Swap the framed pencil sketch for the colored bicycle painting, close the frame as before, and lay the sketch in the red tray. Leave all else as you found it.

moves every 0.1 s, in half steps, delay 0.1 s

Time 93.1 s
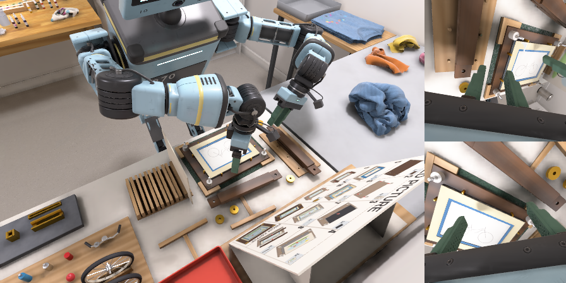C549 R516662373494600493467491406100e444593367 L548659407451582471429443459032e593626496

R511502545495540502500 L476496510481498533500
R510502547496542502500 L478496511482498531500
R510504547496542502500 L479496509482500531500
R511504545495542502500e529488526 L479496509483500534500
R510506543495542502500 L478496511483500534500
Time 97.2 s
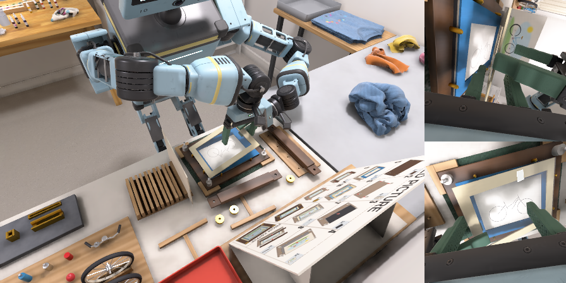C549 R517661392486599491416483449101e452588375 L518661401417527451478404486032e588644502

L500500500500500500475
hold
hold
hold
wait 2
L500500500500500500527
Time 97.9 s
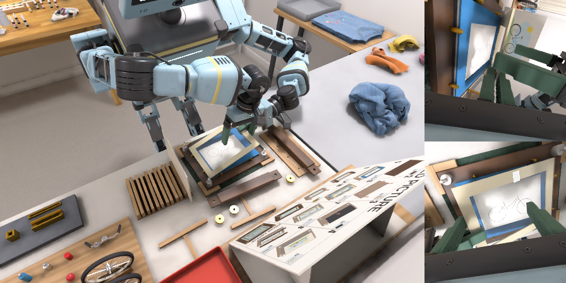C549 R516661392485599491416483449100e452588375 L518661401417526451478404486005e588644502

hold
hold
hold
hold
hold
L514494508
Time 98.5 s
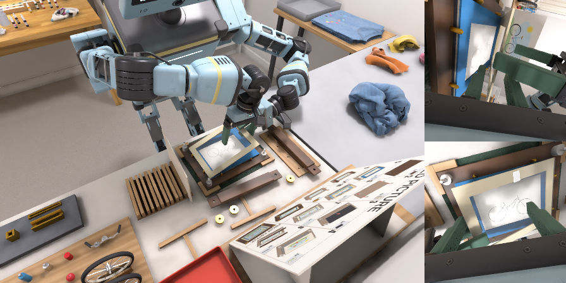C549 R516661392485598491416483449100e452588375 L518661401417526451478404486032e588644502

L538488522
L557482533
L566480537
R498504499 L557482533
R500512500e505502503 L542486524
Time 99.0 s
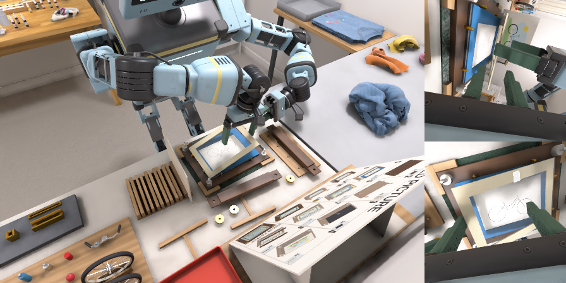C549 R516661392485598491416483449100e452588375 L533657410417527450477404486032e589638513

R502520501e507504504 L524492514
R502528501e506512501 L510496506
R502532501e509518500
R503532499e508514502
R500528500e508512502
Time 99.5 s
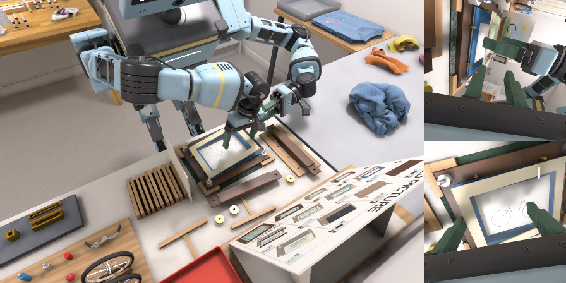C549 R517668393485599491416483449100e454590375 L536656412417526451477404486032e589636515

R500524500
R498520499
R498514499
R502510501
R509504505
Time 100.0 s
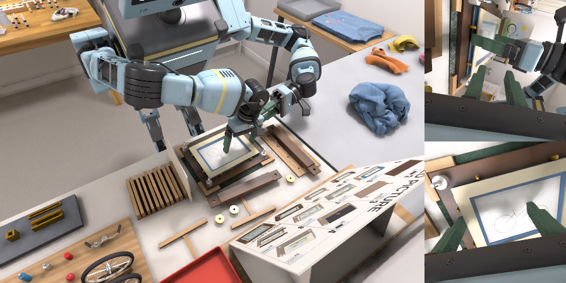C549 R518673393485598491416483449100e456594375 L536656412417526451477404486032e589636515

R512500507
R514502508
R510502506
R503500502
hold
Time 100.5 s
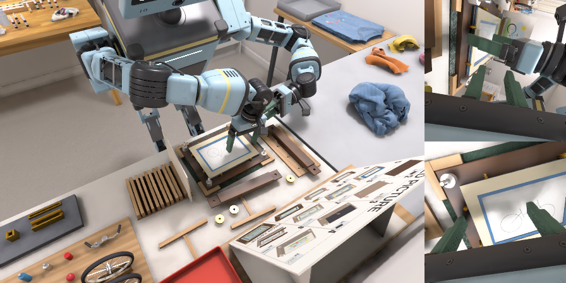C549 R520674394485598491416482449100e458595377 L536656412417526451477404486032e589636515

hold
hold
R495500497
R490502494
R491502492501502498500
R491502495
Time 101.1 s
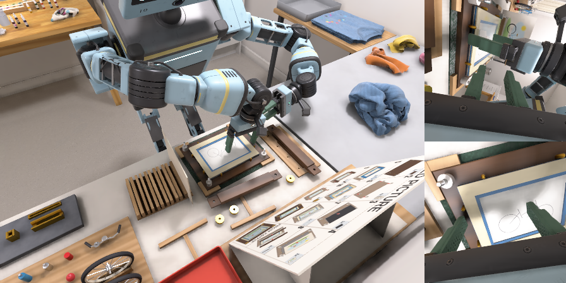C549 R519674394485598491416482449100e457595376 L536656412417526451477404486032e589636515

R491500495500500500500
R493498496
R495496497
R495494497
R495490497
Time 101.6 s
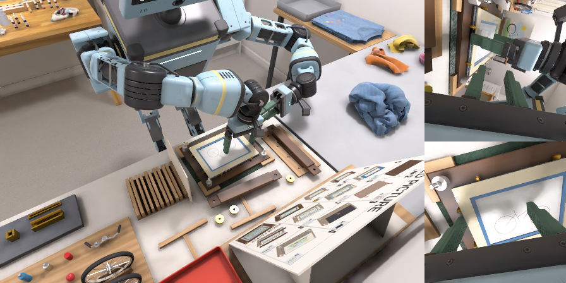C549 R518673393486599491416484449101e455594375 L536656412417526451477404486032e589636515

R495486497
R495480497
R495476497
R493474496
R493474496e494478503
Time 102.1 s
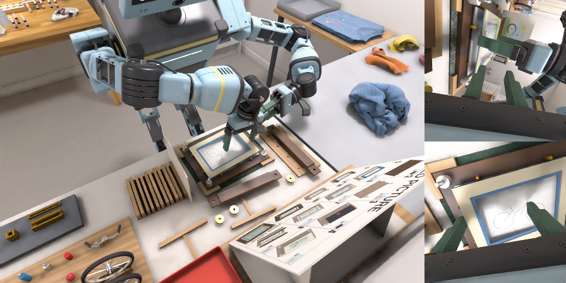C549 R518668393486599491415484449101e454591374 L536656412417526451477404486032e589636515

R491476495
R491478495 L495502497
R491480495 L474508485
R493486496 L450514471e499520465
R493492496 L430520461e497528448
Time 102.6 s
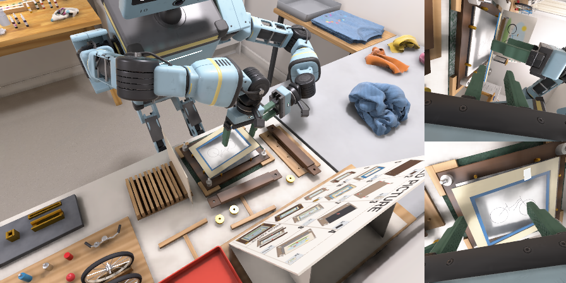C549 R517662392486599491415484449101e452587375 L532657410417526451477404486032e589639511

R495498497 L426522456e494532441
L443516467e493524455
L469508482e495512476
L490504494e498504492
L498502499e501500498
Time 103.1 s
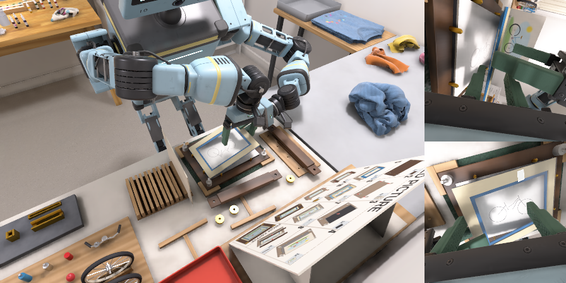C549 R516661392486599491415484449101e452587375 L518661401417526451478403486032e588644501

hold
L500500500500500500475
hold
hold
hold
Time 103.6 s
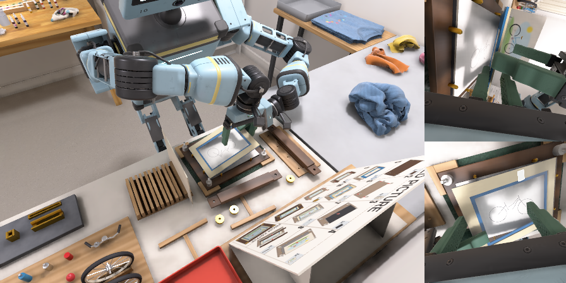C549 R516661392486599491415484449100e452587375 L518661401417526451478404486012e588644501

hold
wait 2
R502498501
R507488504
R509452505
R504420505500496500500 L498496499
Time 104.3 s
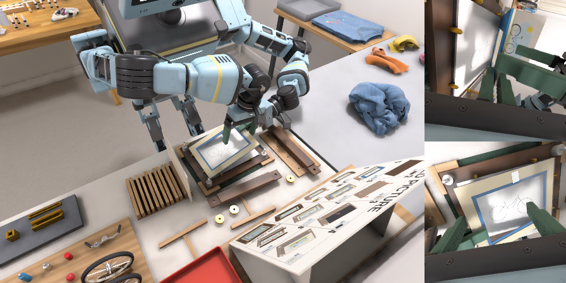C549 R517659392485599491416483449100e452587375 L518661401417526451477404486007e588644501

R495426504500484496500e482460504 L498478499
R489450503501472494500e475470495 L503458502
R486462504502466492500e469478489 L530446517
R487466506502464492470 L557444533
R487474507500464491500 L577456543
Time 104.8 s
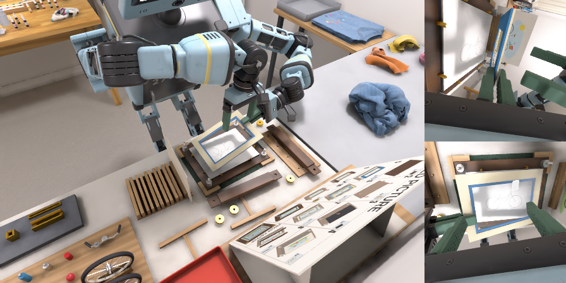C549 R515643393493599490428488432100e447578375 L523652404417527451477404486007e589640503

R486484508501464489500 L584474547
R490494506501460489500 L587482549
R494500506501456489500 L587484549e498456556
R495504509501456489500 L587484549
R493508508501456489500e474512481 L590484549
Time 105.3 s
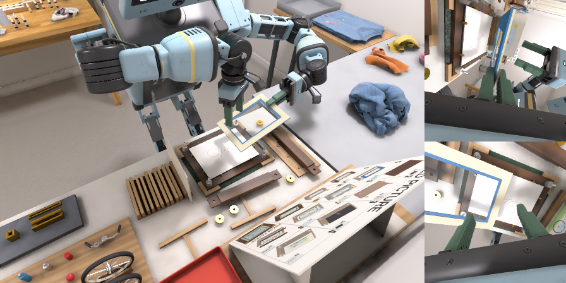C549 R512640396508599491462495408070e437579369 L548645419417527451477404486007e590627523

R493510508503454490500e474514481 L589486550
R493512508501454489500 L587486549
R492514509501454489500 L587484549
R491514511502454488500 L582486546
R493514512502456488500 L550492529
